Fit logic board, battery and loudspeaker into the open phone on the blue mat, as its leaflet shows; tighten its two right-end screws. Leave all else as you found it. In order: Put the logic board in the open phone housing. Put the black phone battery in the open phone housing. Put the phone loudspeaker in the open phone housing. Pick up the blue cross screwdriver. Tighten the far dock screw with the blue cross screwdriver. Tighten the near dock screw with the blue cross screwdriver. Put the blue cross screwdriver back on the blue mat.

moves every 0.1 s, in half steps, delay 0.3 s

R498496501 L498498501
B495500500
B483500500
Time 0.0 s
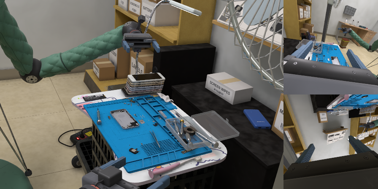C526 R508614392564507577423512563110e355651366 L507599555524507403403498476110e380648606

B468500500
B455500500
B447500500
B447500500
B453500500
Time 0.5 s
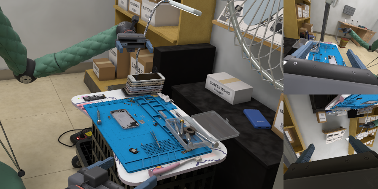C526 R499614391564507577423512563110e348651365 L498600554524507403403498476110e373648606

B461500500
B477500500
hold
hold
hold
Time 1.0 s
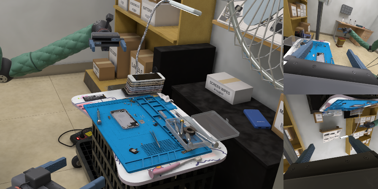C526 R474613388564507577423512563110e323651362 L473599551524507403403498476110e348648602

hold
R502496508491500496500 L492498502504500500500
R516504521478498493500 L492506502511498503500
R532512538458496489500 L490514503522496507500
R542518552440492482500 L485520506532494508500
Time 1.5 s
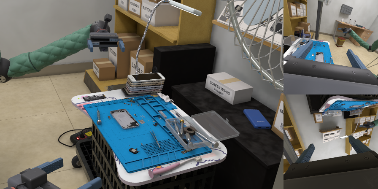C526 R474614388564508577423512563110e321651362 L473599551524507403403498476110e346648602

R554520566425484479500 L478524510543494509500
R559522573416478479497e609450423 L474530514550492509497
R560522574413472478500e629442428 L472532515554488512500e491448573
R559522573414466480484e641438440 L470534516557488513494e497448567
R559522568416462484500e646462489 L473532517556488511500
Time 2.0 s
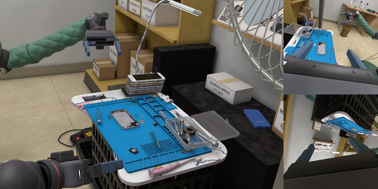C526 R485619401560537571423551539110e333645349 L469605552527536411404499471110e343642614

R559520568419458484478e644498552 L472528520555486509497
R560518570420454486500e638520596 L470528521555486509500
R560516570421450488478e637510599 L471526522555486509500
R560516570424446493500e635486578 L473526521554486507500
R558514566429446499500e635456548 L474522519551486507500
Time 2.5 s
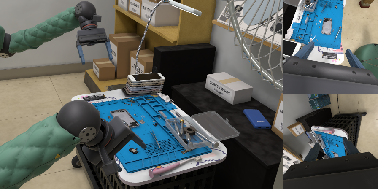C526 R502626420549575545434565464072e368635343 L462615557531577444408508461101e341628632

R556512565436444503490e632436534 L475518516546488505500
R557512567444438510500 L475514513540490503500
R555512568457438516500 L482510512532492501500
R555510573467434520500 L488504507523494501500
R551512570478434523500 L493502504513496502500
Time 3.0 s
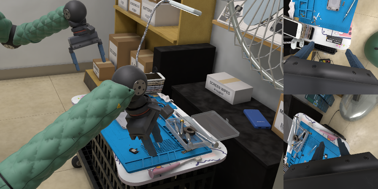C526 R519631439536593510472521406041e404629360 L455622562530595489413523457101e348618640

R549510567486436525500
R546510564488440525500
R539512556493448520500
R532512547495458516500
R521512530499470512500
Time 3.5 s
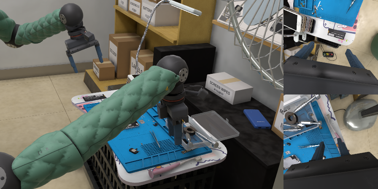C526 R534635458512599501530497405041e432612376 L453623564529596505414528457101e351617640

R511510517501484506500
R504508503501494502500
R500502500
hold
hold
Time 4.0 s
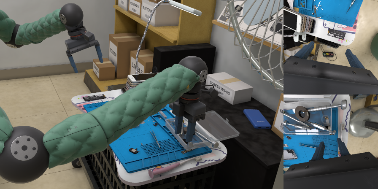C526 R540640467500600500557500418041e442605389 L453623564529596505414528457101e351617640

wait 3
R498496496 L496496497
R496494497
hold
L499496498
hold
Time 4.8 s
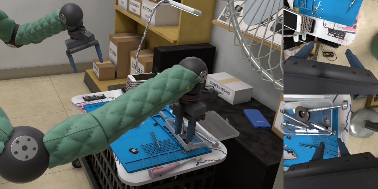C526 R540640467500600500557500418041e442605389 L453623564529596505414528457101e351617640

R499498498500500500489
R499500498500504500500
R498500496500508500468
R499506494500514500500
R499512494500520500482
R498520496500520500500
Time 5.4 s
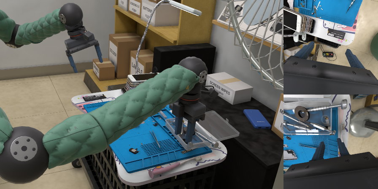C526 R540640467500600500555500417029e442605389 L453623564529596505414528457101e351617640

R499526498500514500500
R499532498
R499536498499502498500
R499532498
R499522498500500500500
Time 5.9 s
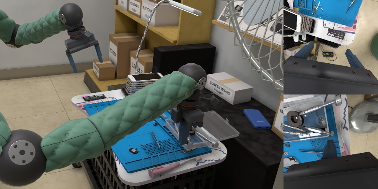C526 R540646466500600500543500410000e441608390 L453623564529596505414528457101e351617640

R497514499
R497508499
hold
hold
hold
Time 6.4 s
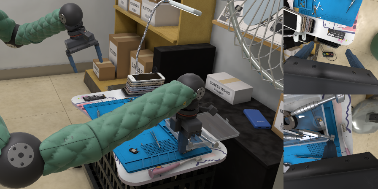C526 R540653466500600499542499409000e439610391 L453623564529596505414528457101e351617640

R499498498
R499500498
R499502498
R499502498
R499502498
R499500498502502499500
hold
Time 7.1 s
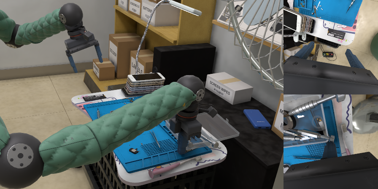C526 R540654466500600499543499409000e439610391 L453623564529596505414528457101e351617640

R499500498500500500500
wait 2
R498500496500504500500
R495500496500506500500
R494500494500508500500
R496500493500510500500
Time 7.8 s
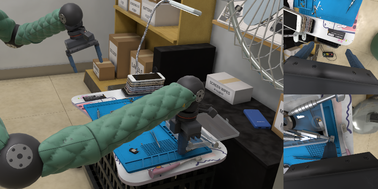C526 R540654466500600500542500409000e438611391 L453623564529596505414528457101e351617640

R496500493500512500500
R496498493500512500500
R497498495500510500500
R497498495500508500500
R496494497
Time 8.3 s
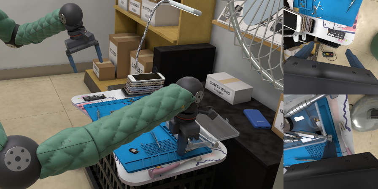C526 R539654465500600500534500406000e437612391 L453623564529596505414528457101e351617640

R497492499
R500490500500496500500
R503490501500490500515
R503492501500484500500
R504494503500480500500
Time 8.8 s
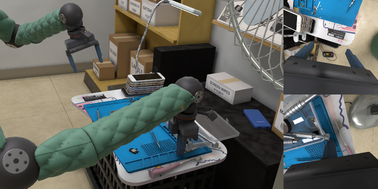C526 R539654464500600500529500404000e437613390 L453623564529596505414528457101e351617640

R504496503500482500500
R504496503500486500500
hold
hold
hold
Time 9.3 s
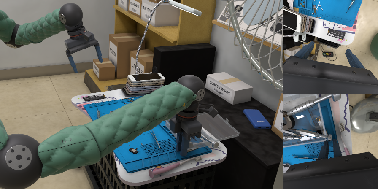C526 R540653464500600500542500409015e438611390 L453623564529596505414528457101e351617640

R499496498490500494500
R499494498477498487500
R498492501465498482500
R498492501459500479500e521478518
R498492501465500480500
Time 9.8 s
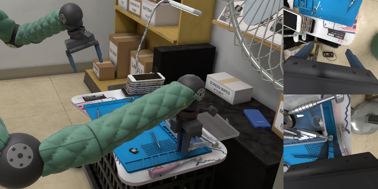C526 R540653465502600497545496411015e439610391 L453623564529596505414528457101e351617640

R499494498472500486500
R499498498485500492500
R499502498
R498504496
R498502496500500500500
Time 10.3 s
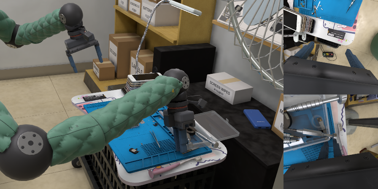C526 R540652465517592466542462418015e443606393 L453623564529596505414528457101e351617640

R497500495
R496498493
hold
R499500494
hold
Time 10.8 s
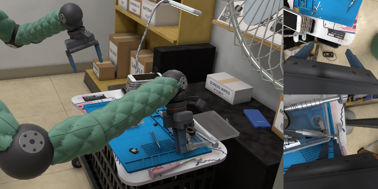C526 R540653464518591464542460419015e443606393 L453623564529596505414528457101e351617640

hold
R499498498
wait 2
R498498496
R499498494
R499498494
R499498494
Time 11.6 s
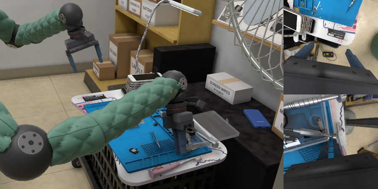C526 R540653464518592464542460419015e442606392 L453623564529596505414528457101e351617640

hold
R498498496
R499496498
R499494498503500501500
R499494503513500507500
R498496505525500514500
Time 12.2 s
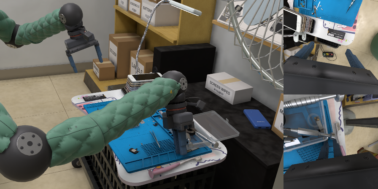C526 R540653463518592464542460419015e442606391 L453623564529596505414528457101e351617640

R500498509537500519500
R499500507543500520500
R499502507537500519500
R499502503525500512500
R499498503512500505500
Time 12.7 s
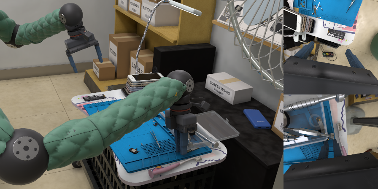C526 R540652464510598481544478413015e441608390 L453623564529596505414528457101e351617640

R499498498504500503500
hold
hold
R497494504513500507500
R493492508528500514500
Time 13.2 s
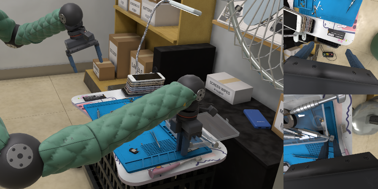C526 R540653465500600500546500411015e439610390 L453623564529596505414528457101e351617640

R491490512540500519500
R491488514546500523500
R491488514550500525500
R490492515547500525500
R491494514538500520500
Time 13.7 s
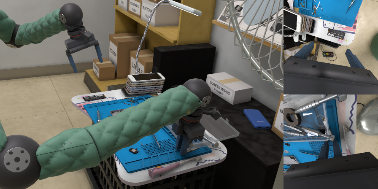C526 R539652467491598518545520413015e437612391 L453623564529596505414528457101e351617640

R495496507528500514500
R497500504515500508500
R498504501
R497504499
R499504498
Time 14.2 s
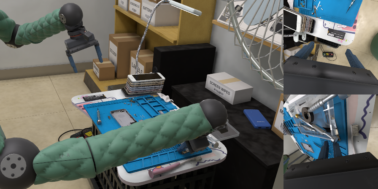C526 R538651470473580553537559428015e435616395 L453623564529596505414528457101e351617640

R499500498
R500500496
hold
R501500493
hold
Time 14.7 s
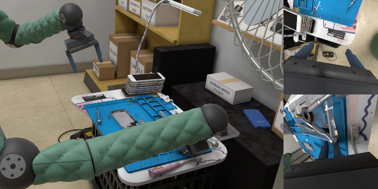C526 R538652471472579554536561430014e435617396 L453623564529596505414528457101e351617640

R501500493
hold
hold
hold
R498496496
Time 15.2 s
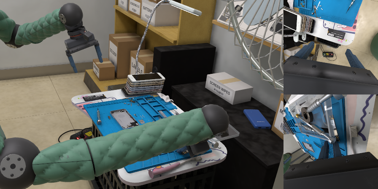C526 R538652470472579555536561430014e435617396 L453623564529596505414528457101e351617640

R498494496
R500492496495500498500
R501490497487500493500
R502494495475500486500e510482490
R503500489465500480500
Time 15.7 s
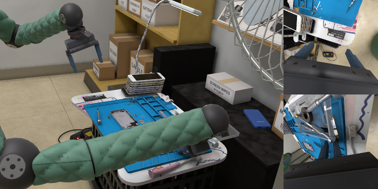C526 R538652469472579554536561429015e435617396 L453623564529596505414528457101e351617640

R506502486458500477500
R507502487455500476500
R507502487456500478500
R506504486459500479500
R505502488470500482500
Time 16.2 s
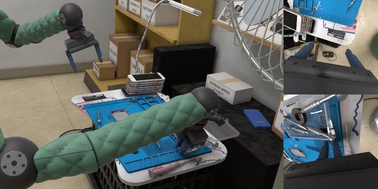C526 R539652467486595528543532416015e437613391 L453623564529596505414528457101e351617640

R501500493481500490500
R498500496491500496500
hold
R499498498
hold
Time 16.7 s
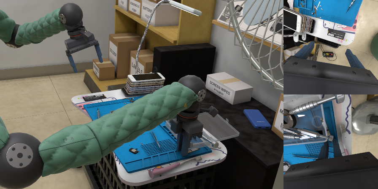C526 R540653465500600500546500411015e439610390 L453623564529596505414528457101e351617640

hold
R499498498
R499500498
R500502500
R500502500501500502500
R497502499
R497504499
hold
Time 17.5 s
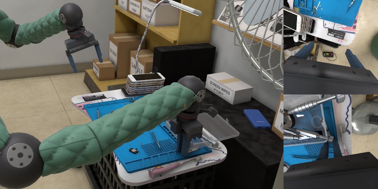C526 R541654465500600500546499411015e439610390 L453623564529596505414528457101e351617640

hold
R497500499
R498496501
hold
R498496501502500499500
R497498499
R499500498
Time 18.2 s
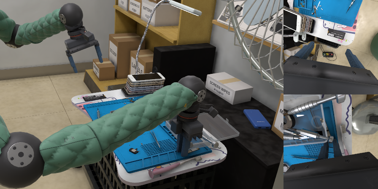C526 R541654465499600500546500411015e439609391 L453623564529596505414528457101e351617640

R499500498
hold
R498500496
hold
hold
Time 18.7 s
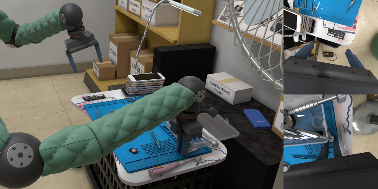C526 R540654465500600500546500411015e439610390 L453623564529596505414528457101e351617640

R499502498
hold
hold
hold
R499500498
R499498498
